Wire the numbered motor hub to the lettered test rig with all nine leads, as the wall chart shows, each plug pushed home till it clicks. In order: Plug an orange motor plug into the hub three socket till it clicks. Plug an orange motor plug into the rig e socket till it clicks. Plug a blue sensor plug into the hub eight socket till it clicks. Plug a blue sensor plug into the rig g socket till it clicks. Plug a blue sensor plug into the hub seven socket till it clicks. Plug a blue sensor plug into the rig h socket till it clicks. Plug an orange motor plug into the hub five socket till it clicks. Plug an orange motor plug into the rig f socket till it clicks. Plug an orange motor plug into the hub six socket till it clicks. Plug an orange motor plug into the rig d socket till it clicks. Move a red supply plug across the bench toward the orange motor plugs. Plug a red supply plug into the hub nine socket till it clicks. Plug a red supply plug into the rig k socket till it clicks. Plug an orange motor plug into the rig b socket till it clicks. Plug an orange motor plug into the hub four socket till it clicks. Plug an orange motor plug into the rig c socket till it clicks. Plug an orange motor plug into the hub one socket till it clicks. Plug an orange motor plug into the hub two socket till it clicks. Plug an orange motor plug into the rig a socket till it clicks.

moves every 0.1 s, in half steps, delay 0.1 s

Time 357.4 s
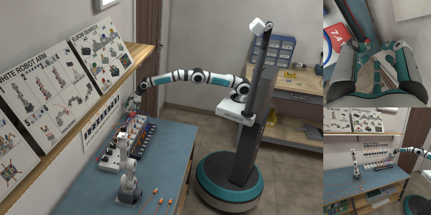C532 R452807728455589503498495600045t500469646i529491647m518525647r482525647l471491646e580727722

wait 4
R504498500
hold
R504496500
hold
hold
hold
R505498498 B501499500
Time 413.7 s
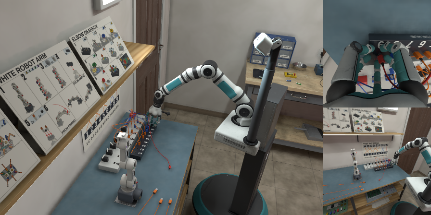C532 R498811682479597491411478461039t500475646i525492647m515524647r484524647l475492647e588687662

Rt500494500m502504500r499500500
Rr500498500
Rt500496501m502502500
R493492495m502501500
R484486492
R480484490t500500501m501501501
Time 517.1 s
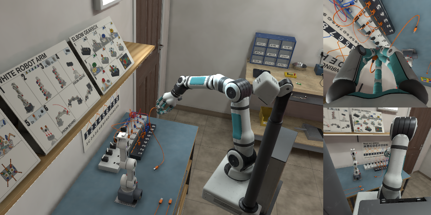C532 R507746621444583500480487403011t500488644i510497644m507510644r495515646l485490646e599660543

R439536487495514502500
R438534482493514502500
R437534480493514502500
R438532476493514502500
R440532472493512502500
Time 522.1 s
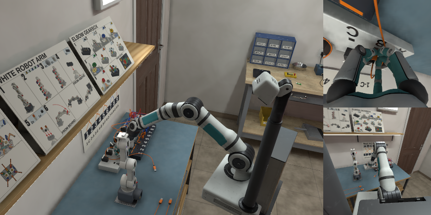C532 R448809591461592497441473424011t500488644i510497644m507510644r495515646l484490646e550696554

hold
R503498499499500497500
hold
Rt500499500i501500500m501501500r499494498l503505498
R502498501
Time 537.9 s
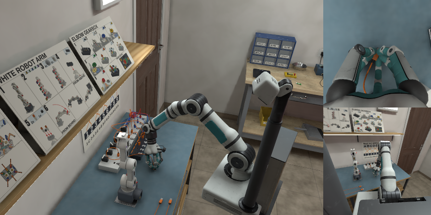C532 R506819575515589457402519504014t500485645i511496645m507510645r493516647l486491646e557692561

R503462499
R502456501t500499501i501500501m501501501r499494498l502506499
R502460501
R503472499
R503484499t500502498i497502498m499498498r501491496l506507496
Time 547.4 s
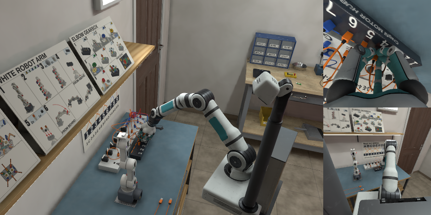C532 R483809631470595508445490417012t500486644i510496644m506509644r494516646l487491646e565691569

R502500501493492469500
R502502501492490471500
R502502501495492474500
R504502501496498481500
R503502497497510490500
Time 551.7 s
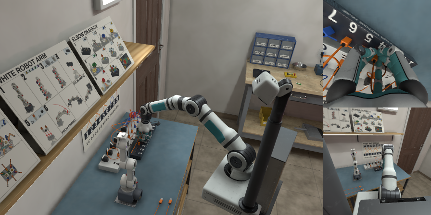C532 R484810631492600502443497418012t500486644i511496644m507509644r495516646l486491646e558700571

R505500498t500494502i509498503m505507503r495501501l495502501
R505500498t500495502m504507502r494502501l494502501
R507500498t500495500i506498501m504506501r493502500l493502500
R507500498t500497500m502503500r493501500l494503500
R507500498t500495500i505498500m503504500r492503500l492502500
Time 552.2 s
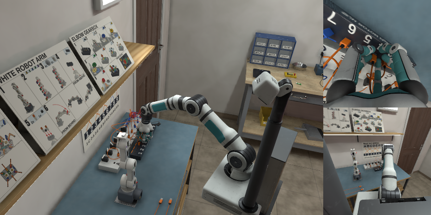C532 R485810631492600502443497418028t500478646i521493646m513518646r488519646l478492646e559699570

R507498498t500498500i503499500m501502500r494501500l495502500
R505498498t500495500i505499500m503504500r493504500l493501500
R496496500t500496500i504499500m503504500r494504500l494500500
R483494504r495504500l495499500
R474492505l500498500
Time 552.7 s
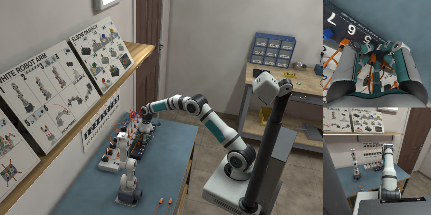C532 R484810631492600502443497418041t500472646i526492646m516523646r480523646l470493647e558700571

R472492506502498501500r499502500l503498500
R481494505r500501500
R492494503500500500500r501501500
Rr502500500
R500498500m497501500r502500500
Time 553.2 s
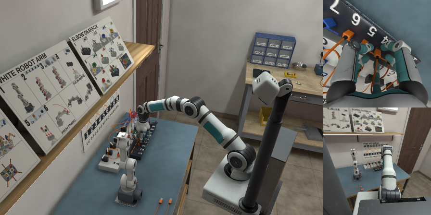C532 R480809632492600502444497417043t500472646i527491646m519522646r481525646l472491646e556704571

Rt500502500i497501500m496499500l503501500
Rt500504500i496501500m495498500r503498500l504501500
Ri496501500m495498500l505501500
Rt500504500i495501500m494497500r503497500l505502500
Rt500504500i495501500m494498500r503497500l505502500
Rt500504500i495502500m495498500r502497500l505502500
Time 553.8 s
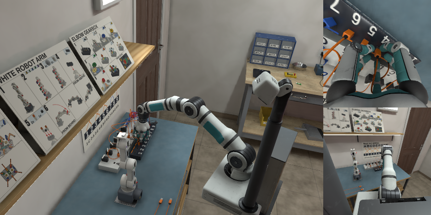C532 R480808632492600502444497417033t500477646i522493647m516518646r484522646l478493647e556704571

Rt500504500i495502500m496497500r502497500l505502500
Rt500504500i495502500m497497500r502497500l505502500
Rt500504500i495502500m497496500r503497500l505502500
Rt500504500i495502500m497496500r503497500l505502500
Rt500504500i495502500m497496500r503497500l505501500
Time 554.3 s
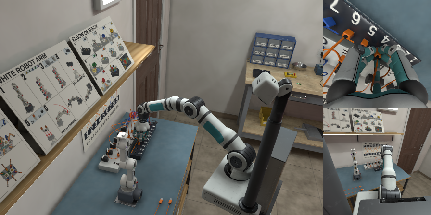C532 R480809632492600502444497417020t500484646i515495647m510513647r487517646l485495647e556704571

Rt500504501i499500500m497496500r503497501l506501500
Rt500499500m499500499r503496500l506502499
Rt500499500i500500499m500500499r503496500l501500499
Rr504495499
Rr503496500
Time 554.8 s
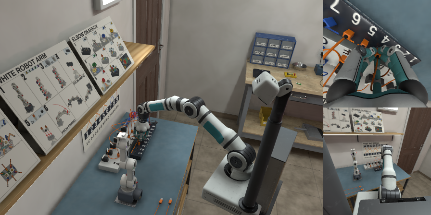C532 R480809632492600502444497417015t500484647i515495647m509513647r491512647l487496647e556704571

Rr503496500
hold
Rt500511494i484505491m491488492r509488491l516505491
Rt500521487i471509480m483477481r517477479l529509479
Rt500528480i463512467m478470469r522471467l536512467
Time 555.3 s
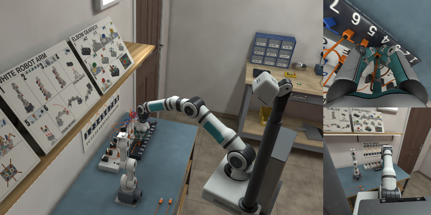C532 R480809632492600502444497417009t500486646i513496647m508511646r494508646l490497646e556704571

Rt500526481i464512469m479471471r521472469l535511469
hold
R503496499l533510470
hold
hold
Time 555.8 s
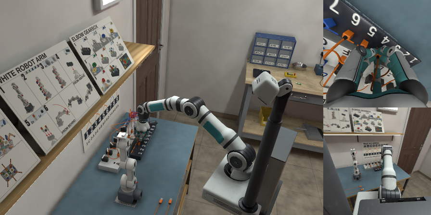C532 R480809632492600502444497417007t500488645i513496646m507511645r494508645l491497645e556703571

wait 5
R503498499
hold
hold
R503500499
R503502499
R504506500
R505510498
R505514498
R506516496
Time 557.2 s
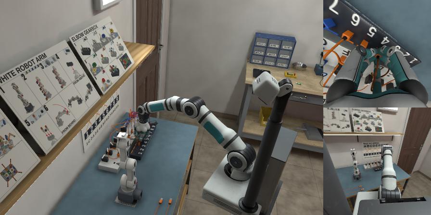C532 R480809632491600503444497417007t500488645i513496646m507511645r494508645l491498645e556703571

R508518497
R508520497
R508522497
R508522497
R508522497
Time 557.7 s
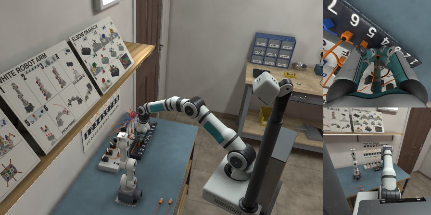C532 R480810632491600503444497417007t500488645i513496646m507511645r494508645l491498645e556704571

hold
hold
hold
R505510498500500500500i465511470m481472472r520473471
R503500499t500516489i474508480m486479481r514481481l523507481
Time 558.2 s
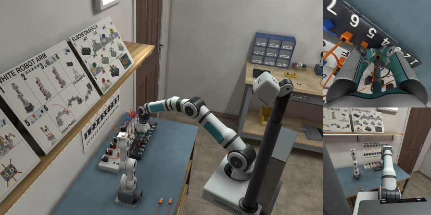C532 R480810632491600502444496417007t500488645i513496646m507511645r494508645l491498645e556704571

R503498499t500500497i494501494m498496495r501498495l502500495
Rt500488501i510496500m507508501r492511501l487495501
Rt500486502i513496501m509511502r491514502l484494502
Rt500487502i514496502m510513503r491515503l484494503
R501496498t500494501i507498501m508511502r492512502l492497501
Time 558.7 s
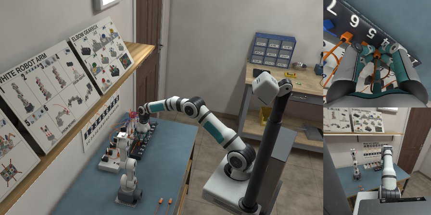C532 R481810632491600502444496417032t500475646i523492646m514518646r486519646l477492646e556703571

Rm505508501l498500500
R500494500i499500500m503506501
R500492500
R500486500t500501500m499503501r499500500l501500500
R500480500t500497500i503499500m501505501r498502500l497499500
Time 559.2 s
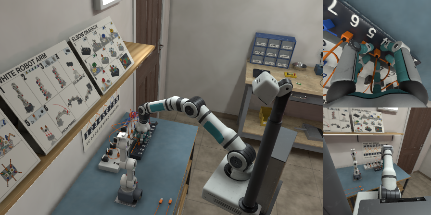C532 R481809632491600502444497417044t500473647i525492647m520525647r481526647l475492646e557703571

R500470500t500494500i505498500m501506500r497504500l495498500
R504460500t500495500
R522448493m500504500
R539438487m499499500r499501500
R546430486i501500500m498496500r500499500
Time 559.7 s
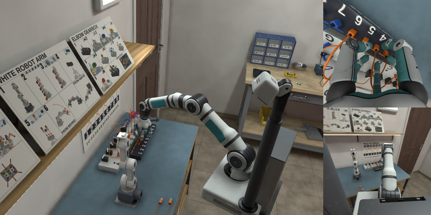C532 R484798631491600502444497417054t500468647i530490647m521530647r479530647l470490646e561694568

R548430486r501497500
R547432488r502497500
R547432488
R547432488
R546432486r501499500
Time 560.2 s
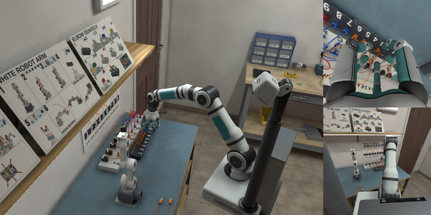C532 R498777627490600502444497417049t500468647i530490647m519526647r480527647l470490646e572679561

R546432486
R543438482
R520472465500492494500
R495506442500484489500t500501500i499500500m500499500r501499500l501500500
R489520423502476484500t500504499i495502498m497495498r503496498l504501499
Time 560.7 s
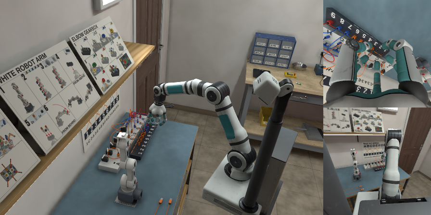C532 R504769619494600502449499414048t500468647i530490647m519526647r481526647l470490646e579671554

R499516409504472480500t500501500i499500500m500499500r501499500l501500500
R510510403505470481500
R515508405505470481500
R517506406505470481500
R519504407505472481500
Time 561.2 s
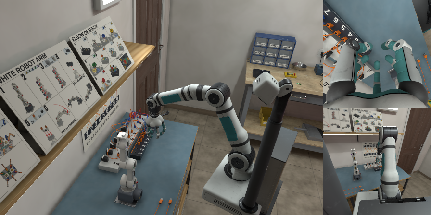C532 R506773591513599509479512403045t500469647i529490647m518525647r482525647l471490646e579667542

R524504406505472481500
R525504407505470481500
R523504408507470481500
R522506410507470481500
R521510412505470482500
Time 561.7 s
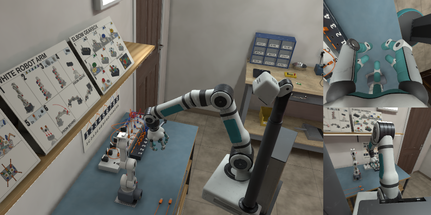C532 R512774568525595521506520402045t500469647i529490647m518525647r482525647l471490646e581663530

R519514413503470482500
R515518416504470480500
R511522416505470481500
R508528417505472481500
R504532418505472481500
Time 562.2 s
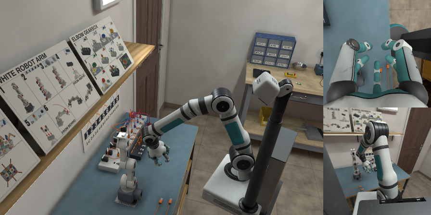C532 R515780545534588534537521409045t500469647i529490647m518525647r482525647l471490646e577665521

R501538419505472481500
R499544420507470483500
R498552422508470486500
R497558424510470487500
R498566428511468489500
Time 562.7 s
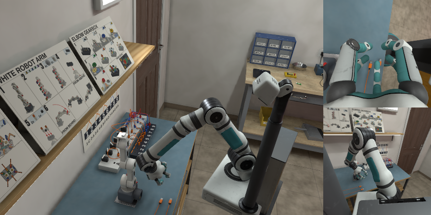C532 R514793524535579551564519426045t500469647i529490647m518525647r482525647l471490646e564673508

R499570435509468493500
R501568449508472497500
R502564462507478498500
R502554477502486501500
R504538491499494502500
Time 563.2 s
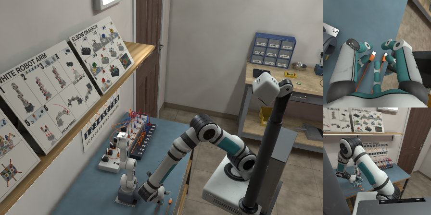C532 R513812511525573564580521444046t500469647i529490647m518525647r482525647l471490646e556684495

R503518499
hold
R502498501500500500500
hold
R504500501
R511508504
R520516510
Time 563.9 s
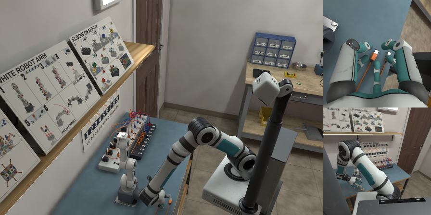C532 R515815511525573564581521445046t500469647i529490647m518525647r482525647l471490646e554686494

R516520508
R507520503t500502500i499501500m498498500r501498500l501501500
R503516499t500505500i495502500m496496500r503495500l504502500
R501510498t500508500i492503500m495493500r505493500l507503500
R499504497t500510500i490503500m494491500r506491500l510503501
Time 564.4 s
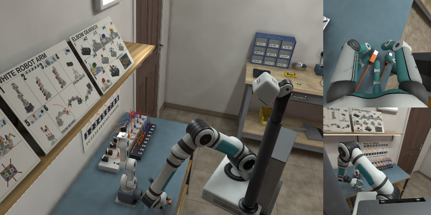C532 R516819512525573564581521445034t500475647i524492647m515520647r486520647l476492646e553688494

R501502498t500511500i489504500m493490500r507491500l510503501
R501502496t500501499i498501498m499498498r501498498l501501499
R501502496t500500498i497501497m498497496r502495496l503503496
R501502498t500499497i498501496m498498496r501495495l503503495
R501502498t500501498m498498498
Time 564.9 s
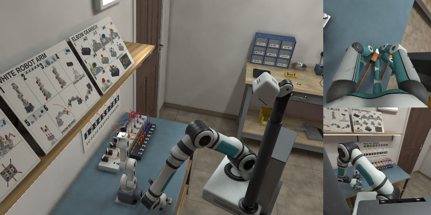C532 R516820511525573564581521445021t500480644i517495644m510513644r491517645l481491645e552689493

R501500498l502503498
R501500496
R501502496r499496499
R501502498
hold
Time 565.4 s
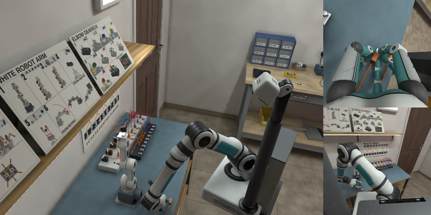C532 R515821510525573564580521445019t500481644i516495643m509513643r492516644l483490643e552690492

R500498500
R500486500
R502474501
R504462501
R502456501
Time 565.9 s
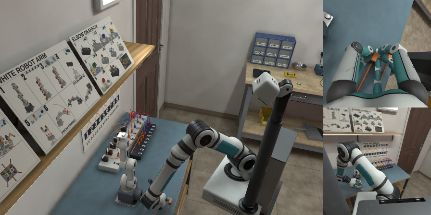C532 R515816510525573564581521445019t500481644i516495643m509513643r492516644l482491644e554687493

R502460501
R502470501
R502484501
hold
hold
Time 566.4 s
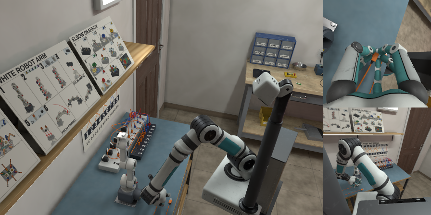C532 R515810510525573564581521445019t500481644i516495643m509513643r492516644l482491644e557683495

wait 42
R502496505
R503496510
R503494514
R504492517
R505490521
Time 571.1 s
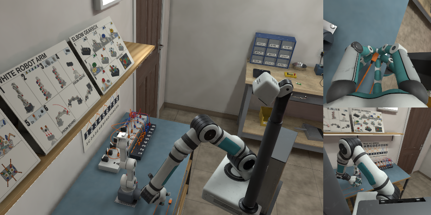C532 R515809513525573564581521444019t500481644i516495643m509513643r492516644l482491644e557682496

R505488521
R504490519
R502492516
R502494511
R502496507
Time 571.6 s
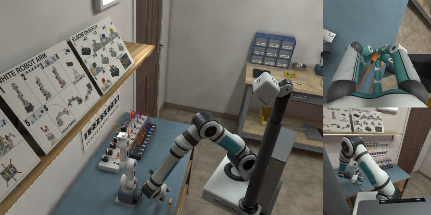C532 R516807517525573564581521444019t500481644i516495643m509513643r492516644l482491644e558680499

hold
hold
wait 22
R504498501
R503496503t500502500i498500499m499498499r501494498l504505498
R503496508i497501499
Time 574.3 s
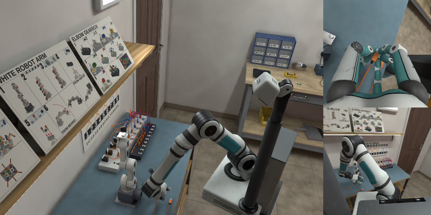C532 R516807518525573564581521445019t500481644i516495643m509513643r492516644l482491644e559680499

R503494514r501494497
R504494519m499499499l504505498
R505494521m499499499
R505492521t500502499i498500500m498498499r500493498l505505498
R504492519
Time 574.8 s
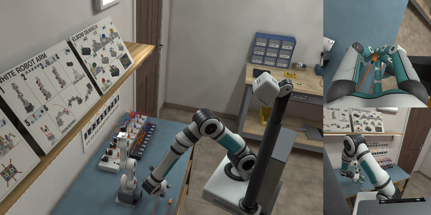C532 R516806522525573564580521444015t500483644i513496642m508511642r493516643l483491644e559678502

R502494516
R504496512
R503496508
hold
hold
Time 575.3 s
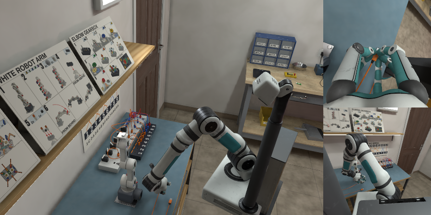C532 R516805525525573564581521445013t500485643i512496642m507510642r494515644l484490644e560678503

hold
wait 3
R504490517
R507482537
R509472555499502502500
R513464567
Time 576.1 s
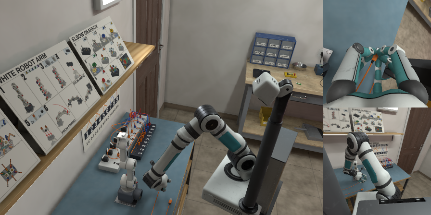C532 R517802532525573563580521444013t500485643i512496642m507510642r494515644l484490644e562675507

R518458582497502501500
R520454592497502501500
R525452596497504503500
R529450597496504505500
R531450596496506505500
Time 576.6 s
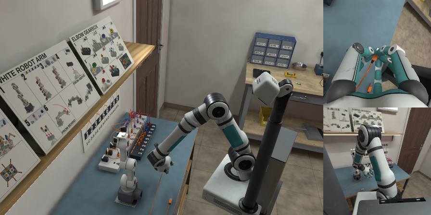C532 R523790557525576560578521441013t500485643i512496642m507510642r494515644l484490644e575665520

R534450595496506505500
R537450594496508505500
R539450592497508507500
R541452593497510507500
R543450594495512509500
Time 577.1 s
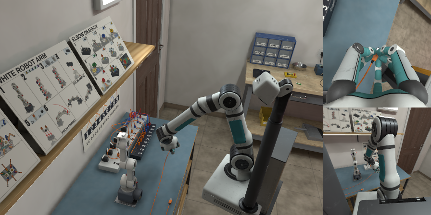C532 R533777582525580554572522434013t500485643i512496642m507510642r494515644l484490644e591659527

R541450593494512510500
R541450593496514511500
R540452595496516511500
R539452594494516515500
R536452595493518519500
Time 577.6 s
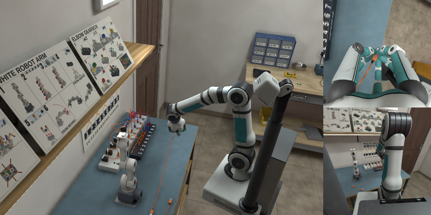C532 R543764608522586545559525423013t500485643i512496642m507510642r494515644l484490644e601657530

R530450595494520521500
R515454587494522526500
R503460574495524528500
R486470557497524529500
R470478538495524528500
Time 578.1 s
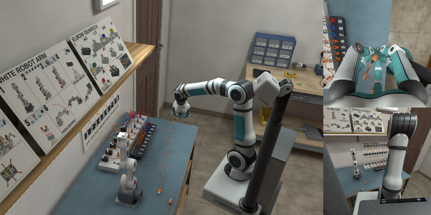C532 R545753629509593537534532412013t500485643i512496642m507510642r494515644l484490644e602658536

R453484521493524529500
R443490510493524529500
R434496500493524529500
R426500493491522529500
R418504485489522528500
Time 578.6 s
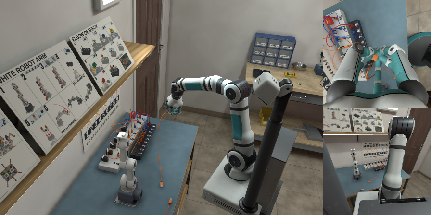C532 R527752632491595529505530405013t500485643i512496642m507510642r494515644l484490644e598660541

R413508481489524528500
R406512476489524528500
R403514473487524529500
R402518471487522527500
R400522470487522527500
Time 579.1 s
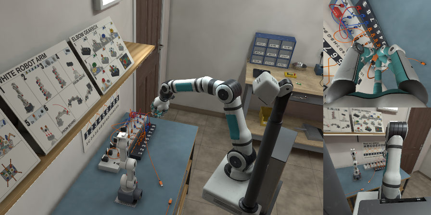C532 R501756625473594523477517404013t500485643i512496642m507510642r494515644l484490644e589664546

R401526468485522527500
R403530469486520525500
R405536468489520524500
R410542467489520524500
R415550465488518521500
